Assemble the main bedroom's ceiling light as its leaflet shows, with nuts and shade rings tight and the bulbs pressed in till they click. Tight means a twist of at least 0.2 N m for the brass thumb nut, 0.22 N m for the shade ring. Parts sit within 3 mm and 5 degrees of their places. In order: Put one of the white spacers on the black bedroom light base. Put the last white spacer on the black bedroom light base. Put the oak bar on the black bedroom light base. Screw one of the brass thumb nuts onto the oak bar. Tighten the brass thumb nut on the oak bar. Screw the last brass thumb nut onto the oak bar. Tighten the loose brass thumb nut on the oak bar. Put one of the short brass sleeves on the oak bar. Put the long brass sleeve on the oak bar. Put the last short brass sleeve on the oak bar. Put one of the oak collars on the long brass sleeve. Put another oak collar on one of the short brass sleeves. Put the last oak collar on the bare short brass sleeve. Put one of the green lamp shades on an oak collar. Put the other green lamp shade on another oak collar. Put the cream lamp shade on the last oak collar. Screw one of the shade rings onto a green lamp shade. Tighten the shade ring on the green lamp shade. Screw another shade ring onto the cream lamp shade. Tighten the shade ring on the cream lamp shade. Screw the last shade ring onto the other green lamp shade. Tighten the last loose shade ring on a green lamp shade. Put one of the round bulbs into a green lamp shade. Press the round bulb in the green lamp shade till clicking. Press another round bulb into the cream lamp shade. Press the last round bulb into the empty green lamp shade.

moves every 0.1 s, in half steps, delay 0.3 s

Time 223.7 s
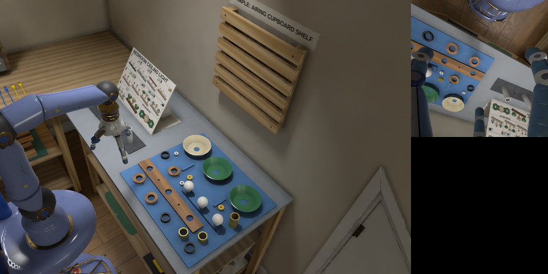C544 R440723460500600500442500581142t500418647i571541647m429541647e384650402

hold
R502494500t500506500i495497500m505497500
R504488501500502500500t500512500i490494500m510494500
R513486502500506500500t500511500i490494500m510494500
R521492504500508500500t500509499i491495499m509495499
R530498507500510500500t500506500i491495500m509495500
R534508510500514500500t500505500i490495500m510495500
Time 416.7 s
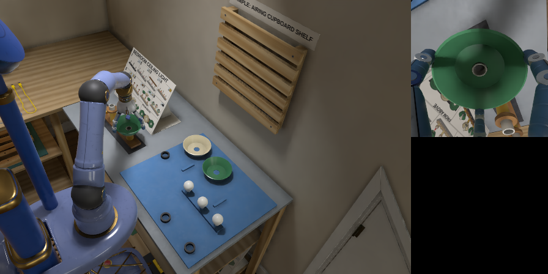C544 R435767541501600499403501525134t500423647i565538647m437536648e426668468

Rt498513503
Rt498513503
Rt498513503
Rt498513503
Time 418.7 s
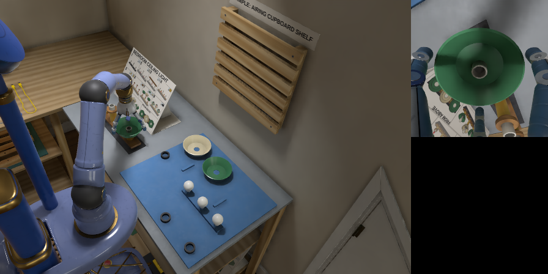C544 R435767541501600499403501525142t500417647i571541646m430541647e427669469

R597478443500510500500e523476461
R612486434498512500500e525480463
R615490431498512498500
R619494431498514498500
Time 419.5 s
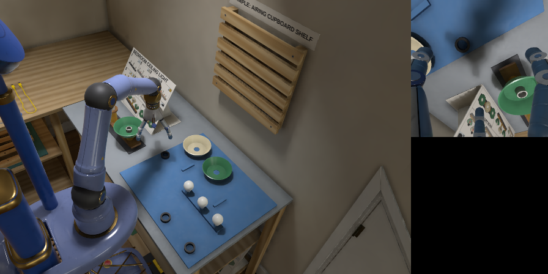C544 R472758519500600499407500537142t500417647i571541646m429541646e436661454

R617504429498514498500
R617506431500514500500e543514502
R615508431500516500500
R617510431500516498500
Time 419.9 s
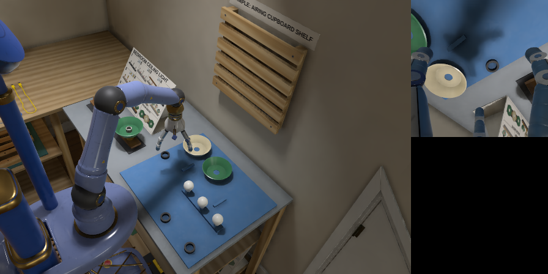C544 R496758504500600499411500546142t500417647i571541646m429541646e444661451

R617510431500514498500
R617512431500514498500
R615516431500516498500
R615518431500516498500
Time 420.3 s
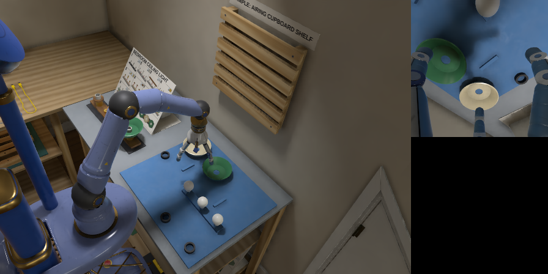C544 R520760489499600499417500556142t500417647i571541646m429541646e455664451

R615520431500514498500
R617522431500514498500
R614526434500514498500e579572487
R603532440502512498500
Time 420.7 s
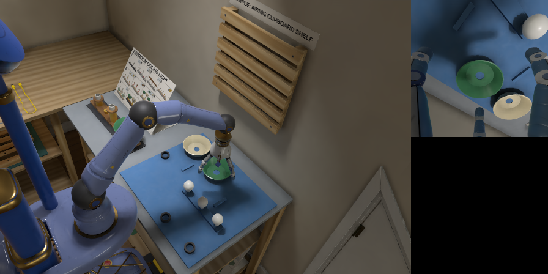C544 R544763474499600499423500564142t500417647i571541646m429541646e470672450

R588536451502508498500
R562538464502506498500
R539534478
R517518493
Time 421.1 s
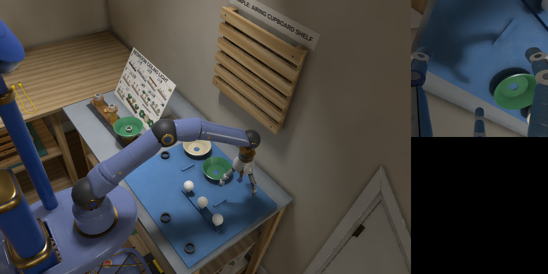C544 R566769461499600499429500571142t500417647i571541646m429541646e487687447

hold
hold
hold
hold
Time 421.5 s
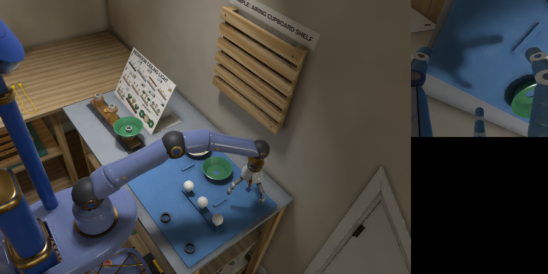C544 R574775457499600499431500572142t500417647i571541646m429541646e495698443

R500500500
B500507500
B499518500
B499529500
B498538500
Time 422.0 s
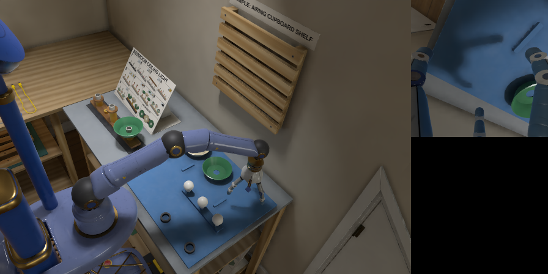C544 R573775457500600499431500572142t500417647i571541646m429541646e495697444

B498545500
B498551500
B498553500
B498552500
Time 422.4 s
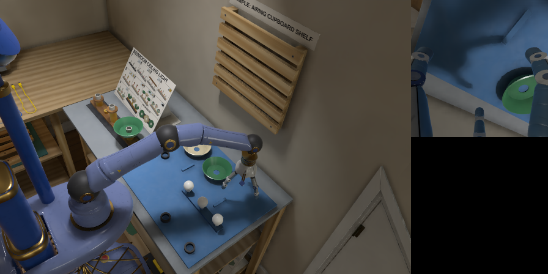C544 R567775465500600499431500572142t500417647i571541646m429541646e488697452

B498549500
B498542500
B499534500
B499524500
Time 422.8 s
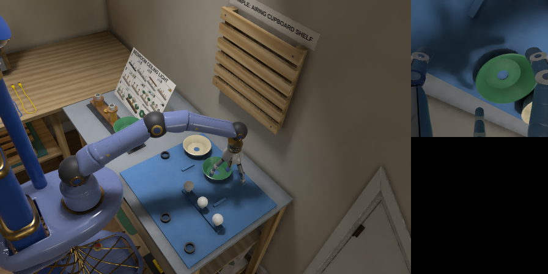C544 R555775480500600499431500572142t500417647i571541646m429541646e475697469

B500513500
hold
hold
hold
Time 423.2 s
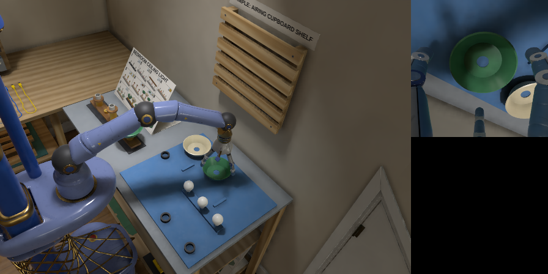C544 R544775494500600499431501572142t500417647i571541646m429541646e466697481

hold
hold
R498514502
R496528503
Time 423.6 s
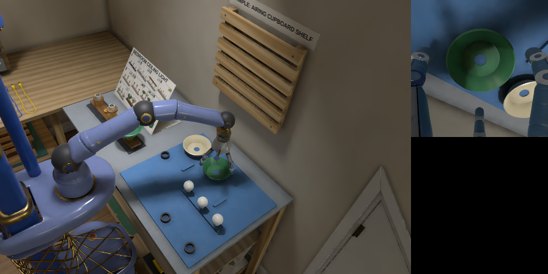C544 R544775495500600499431501572142t500417647i571541646m429541646e465697482

R498544502
R498550500
R500546500
R500532500
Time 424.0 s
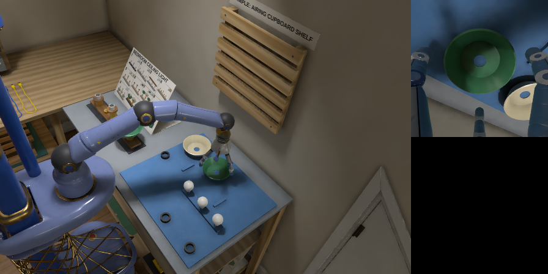C544 R544778495500600499431501572142t500417647i571541646m429541646e465698482

R500516500
R500506500
R500500500
Rt500503500i497498500m503498500
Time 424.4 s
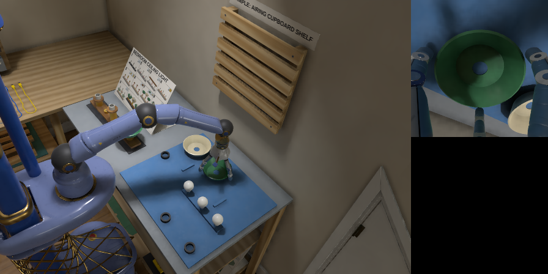C544 R544786495500600499431500572142t500417647i571541646m429541646e467701482

Rt500506500i495497500m505497500
hold
Rt500504500i496498500m504498500
Ri500501500m500501500
Rt500503501i493496502m507496502
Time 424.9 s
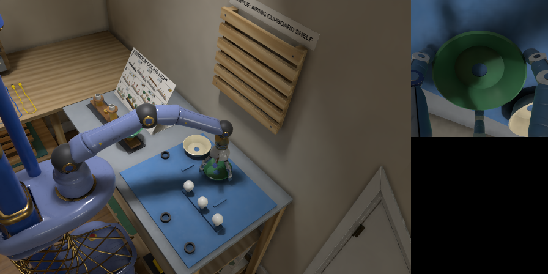C544 R544787495500600499431501572139t500422647i567538647m433539647e467701482

Rt500507503i487492504m513492504
Rt500511503i482489504m518489504
Ri483491504m517491504
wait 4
R498500502
hold
hold
hold
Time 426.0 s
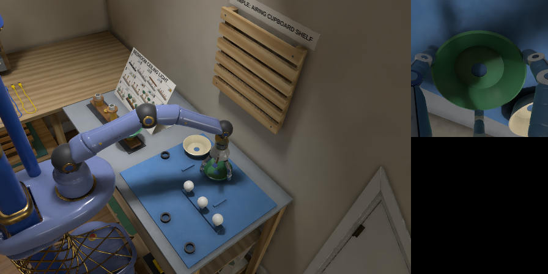C544 R544787495500600499431501572135t500424647i565537647m435537647e467701483

R498480500
R498458500
R500436498
R498424500
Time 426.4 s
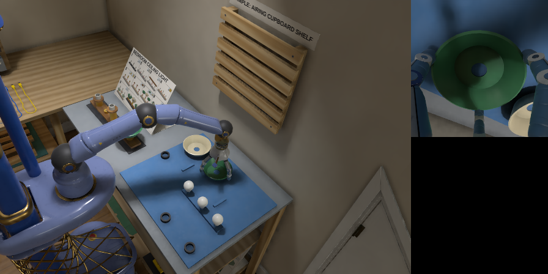C544 R544787495500600499431501572135t500424647i565537647m435537647e467701483

R487430507
R471442520500498500500
R446454537500496500500
R420458552500492500500
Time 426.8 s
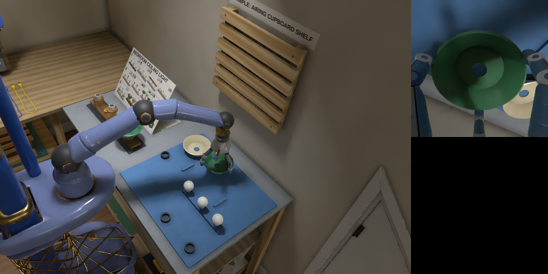C544 R543774496500600499431501572135t500424647i565537647m435537647e465696482

R402462561498490502500e422428529
R393466567498488502500e420436527
R391470572500486502500e420442519
R387472570500484502500
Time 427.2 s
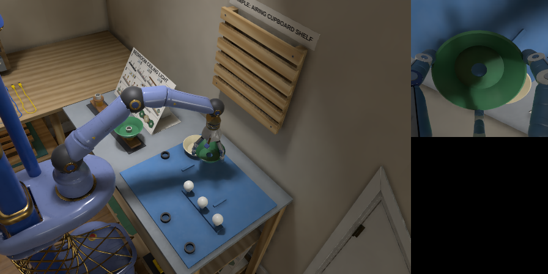C544 R530764504501600499428501569134t500424647i565537647m435537647e455684484

R387476570498484502500
R389478572498482502500
R389480572500482502500
R388480572500482500500
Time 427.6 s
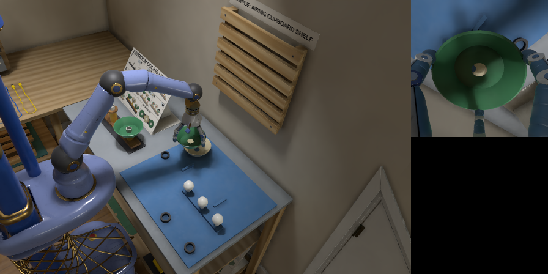C544 R508758519501600500421501562134t500424647i565537647m435537647e438671488

R388482572500484500500
R386484575500484502500
R389486572500484502500
R389486572500482502500
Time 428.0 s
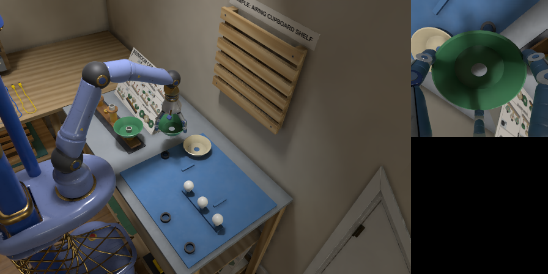C544 R485754534501600499414501551134t500424647i565537647m435537647e424664488

R388488572500482502500e460496516
R388490572500484502500e461500522
R388492572500484502500
R389492572500482500500
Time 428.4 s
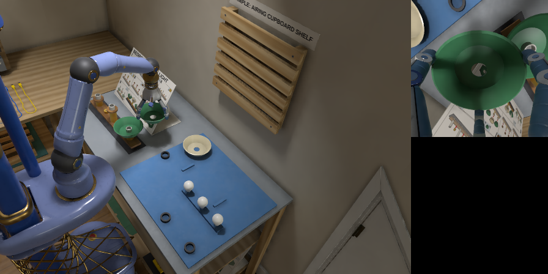C544 R461751550501600500409501541134t500424647i565537647m435537647e415661489

R389494570500482500500
R388496572500484502500
R388498572500484502500
R388500572500484502500
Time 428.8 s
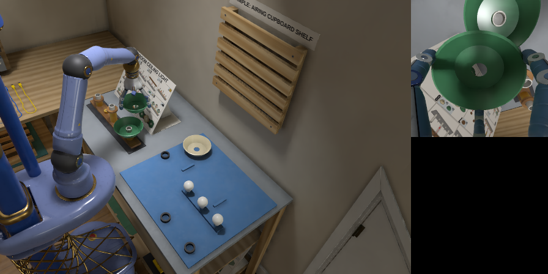C544 R441750563501600499405501531134t500424647i565537647m435537647e407661494

R388504572502484502500
R388508572502484502500
R391516570502486500500e458546555
R393522569502488500500e454554558
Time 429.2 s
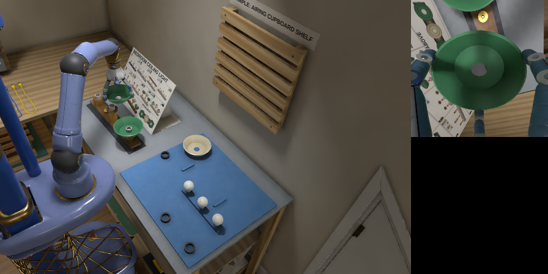C544 R414750580501600499402501518134t500424647i565537647m435537647e401666502

R406532561502490502500e459556555
R426540549502494502500
R455546529502496502500
R480544514
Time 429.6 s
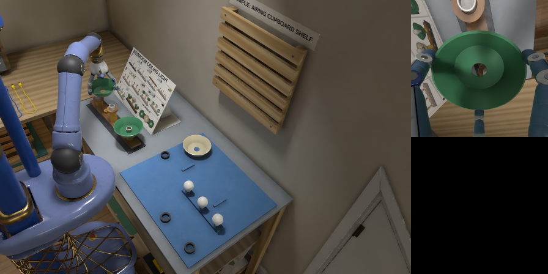C544 R391754595502600499400502508134t500424647i565537647m435537647e393675514

R496528503
hold
hold
hold
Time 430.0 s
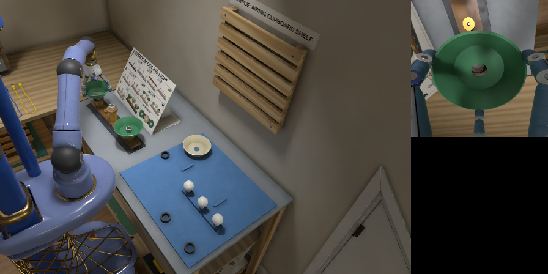C544 R383762601501600500400501505134t500424647i565537647m435537647e388684521

hold
hold
R503502504
R505506505498500498500
hold
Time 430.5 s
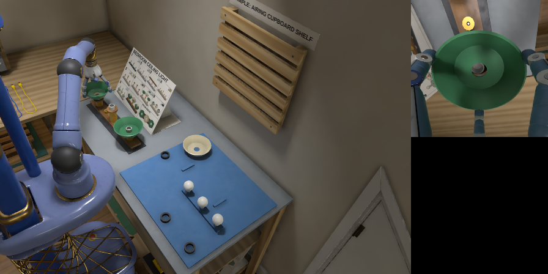C544 R383763601501600500400501506134t500424647i565537647m435537647e388684521

R500504502
R500508500
R500514500
R500520498
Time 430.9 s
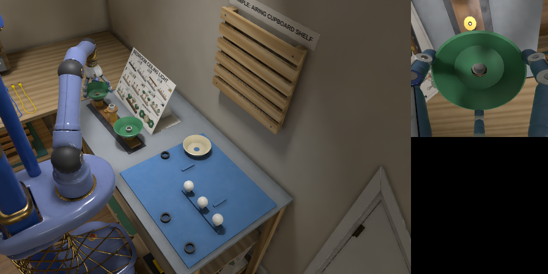C544 R384764602501600499400502506134t500424647i565537647m435537647e388686522

R500522498
R500520500
R502514500
hold
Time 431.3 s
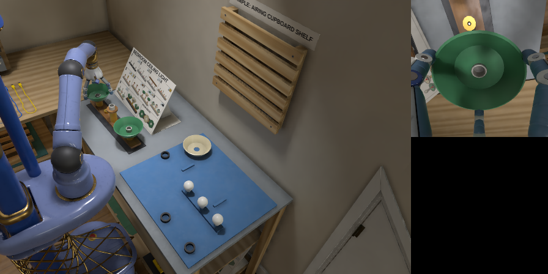C544 R384767602501600499400502506134t500424647i565537647m435537647e388686523

hold
hold
R500500500t500505501i492496502m508496502
Rt500501500i500500501m500500501
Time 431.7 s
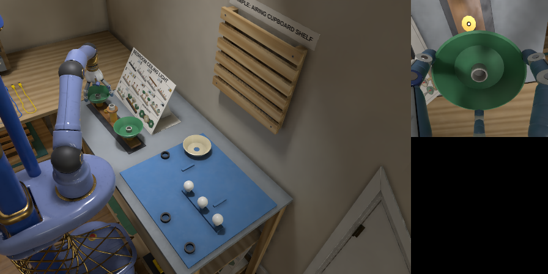C544 R384770602501600499400502506135t500424647i565537647m435537647e388687523

Rt500499500i501500500m499500500
Rt500499500i501501500m499501500
Rt500498500i501501500m499501500
Rt500497500i502501500m498501500
Rt500497500i503502500m497502500
hold
Rt500499500
hold
R500488500
R500466500i500501500
R510454490
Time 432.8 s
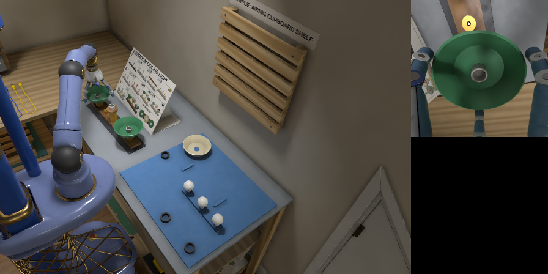C544 R384770602501600499400502506142t500418647i571540647m429540647e388687523

R526456475500502500500m500501500
R548464450500506500500
R568470428500508500500
R583476411500512500500
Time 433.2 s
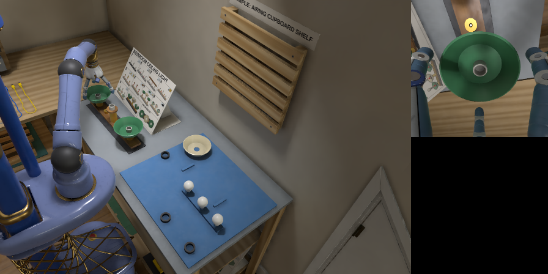C544 R385764600501600499400502506142t500418647i571541647m429540647e389685522

R590484404498514500500
R595488399498516500500
R597492400498518498500e521452431
R600496406498518498500e517464440
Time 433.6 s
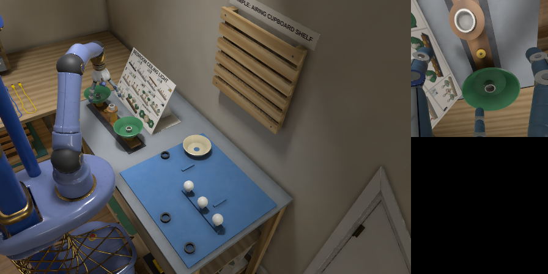C544 R399758585501600500401501513142t500418647i571541647m429541647e395671510

R603498411498518498500
R610500416498518500500
R615502421498518500500
R621504428498518498500
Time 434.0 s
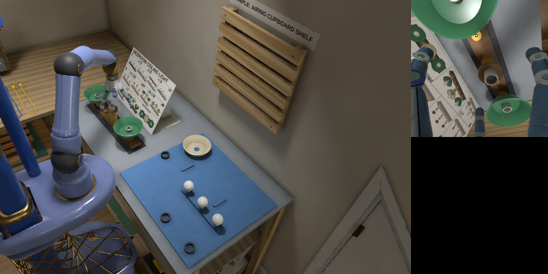C544 R420757565501600500403501525142t500418647i571541647m429541647e400661494

R622506436498518498500
R626508444498518498500
R628508453498516500500
R631510461500516498500
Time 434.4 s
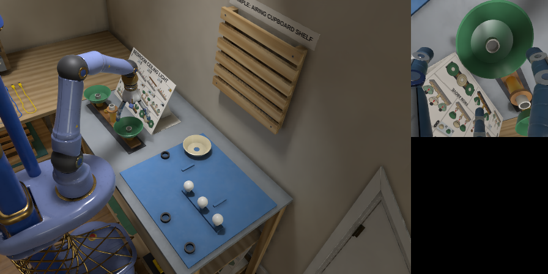C544 R444758548501600500407501538142t500418647i571541647m429541647e406658486

R632512467500518498500
R633514473500518498500e561538533
R635518480500518498500
R634522485500518498500
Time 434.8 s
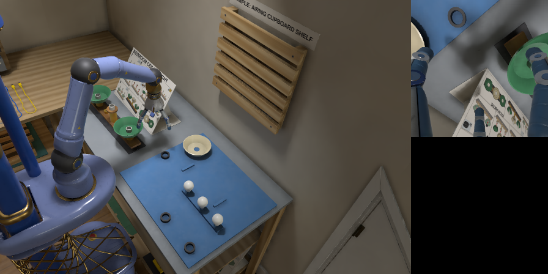C544 R470760538500600499413500549142t500418647i571541647m429541647e416660488

R634524485502516498500
R626530486502512498500
R608534488502510498500
R580538491502508498500
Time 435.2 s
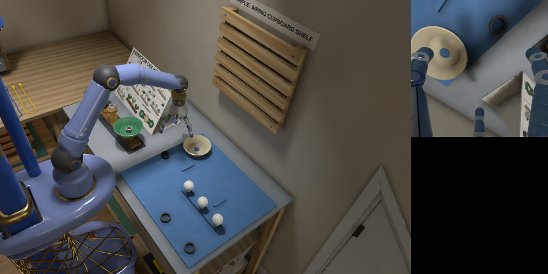C544 R498763534499600498420501559142t500418647i571541647m429541647e431670495

R546542495
R518534499
R504518501
hold
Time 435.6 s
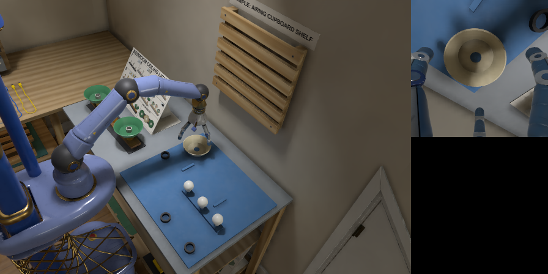C544 R518771531499600498424501565142t500418647i571541647m429541647e447685497

hold
hold
hold
R500514500
R500530500
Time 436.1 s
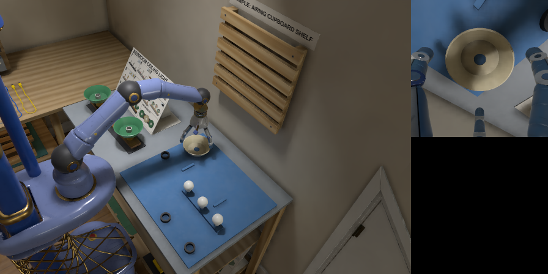C544 R520774531500600499424501565142t500418647i571541647m429541647e449687498

R500546500
R500550500
R500544500
R500532498
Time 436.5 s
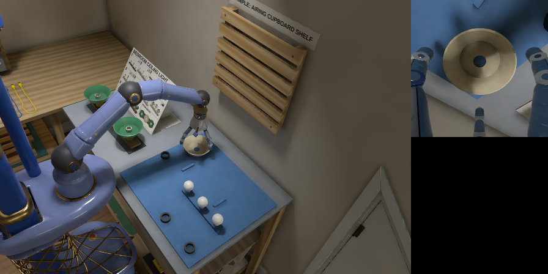C544 R520779531500600499424501565142t500418647i571541647m429541647e450689498

R500518498500500500500
hold
hold
Rt500503500i498498500m502498500
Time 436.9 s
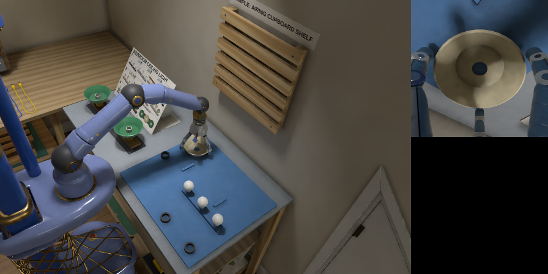C544 R520787531500600499424501565142t500418647i571541647m429541647e452692499

Rt500505500i496497500m504497500
Rt500505500i496497500m504497500
Rt500504500i496498500m504498500
Rt500503500i500501500m500501500
Rt500501500i496498501m503498501
Rt500505502i490494503m510494503
Rt500509503i483490504m517490504
Rt500511503m517491504
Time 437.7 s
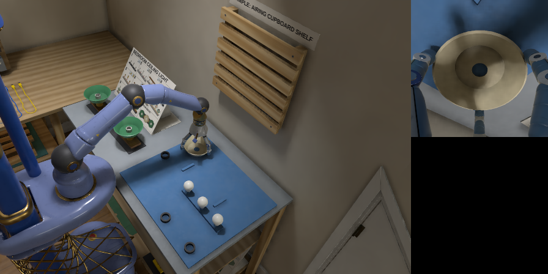C544 R520787531500600499424501564138t500424647i567539646m433539646e452692499

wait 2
R494482501
R486464503500498500500e482478501
R466446504500494500500e465458500
R444436507500490500500
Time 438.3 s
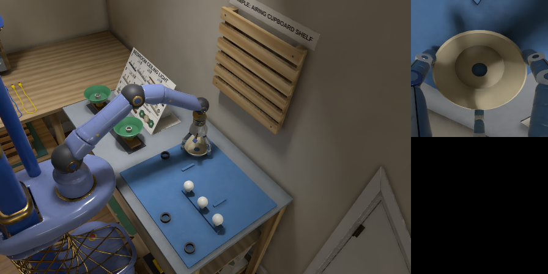C544 R520787531500600499424501565135t500425647i566537647m435537647e452692499

R420432507500490500500
R400434509498488502500
R387440513498486502500
R383444514498486502500
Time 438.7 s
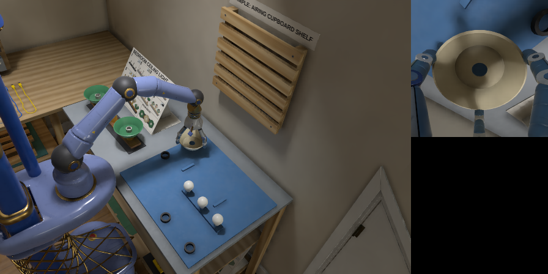C544 R511776532501600499421501561135t500425647i566537647m435537647e445684499

R379450517498486502500
R380456521498486502500
R379460527500486500500
R380462531500486500500
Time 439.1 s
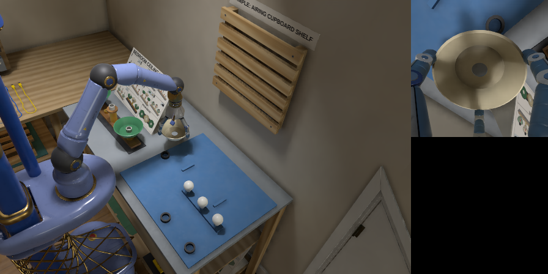C544 R491765534501600499416501554135t500425647i566537647m435537647e429668493

R379466537498486502500
R382470545498486502500
R386472552498486502500
R384474555498486502500
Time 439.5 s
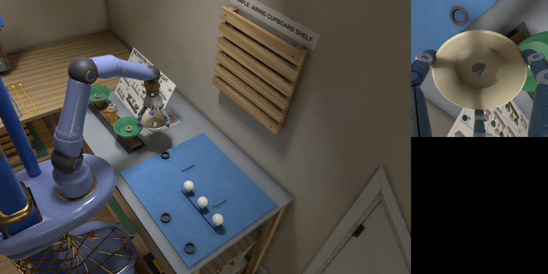C544 R463755541502600500411502545135t500425647i566537647m435537647e414659486

R387480560500486502500e466500513
R390484564500486502500
R393490567500486502500
R399496566500488502500
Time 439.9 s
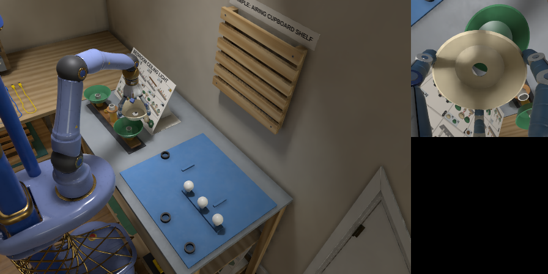C544 R439750552501600499407502536135t500425647i566537647m435537647e406657484

R411506558500490502500
R431516544
R456528527502496502500
R478534512
